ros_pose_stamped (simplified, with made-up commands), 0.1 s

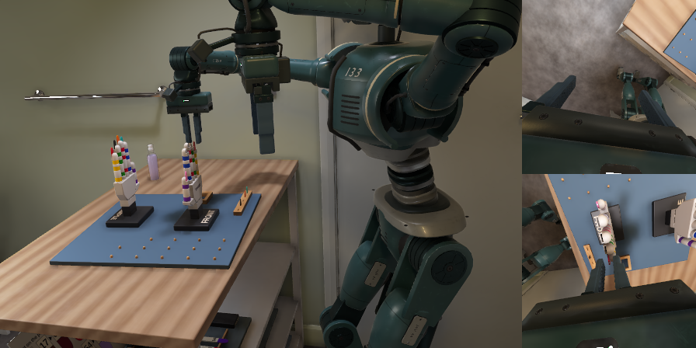R 494 -170 241, 0 1 -100, 97 -26 0, 16. L 353 386 373, 0 0 -100, 0 -100 0, 110. Base. Camera 409 1105 552, -7 -95 -32, -99 9 -7
right_pose: {position: {x: 0.4939, y: -0.1696, z: 0.2407}, orientation: {x: -0.794, y: -0.608, z: -0.002, w: 0.003}}
right_gripper: {position: 0.0159}
left_pose: {position: {x: 0.3526, y: 0.3857, z: 0.3730}, orientation: {x: -1.000, y: -0.001, z: 0.000, w: 0.000}}
left_gripper: {position: 0.1100}
base: {forward: 0.0000, left: 0.0000, turn_left: 0.000}

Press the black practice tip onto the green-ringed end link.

right_pose: {position: {x: 0.4799, y: -0.1751, z: 0.2563}, orientation: {x: -0.794, y: -0.607, z: -0.002, w: 0.002}}
left_pose: {position: {x: 0.3523, y: 0.3858, z: 0.3729}, orientation: {x: -1.000, y: -0.001, z: 0.000, w: 0.000}}
base: {forward: 0.0001, left: 0.0000, turn_left: 0.000}
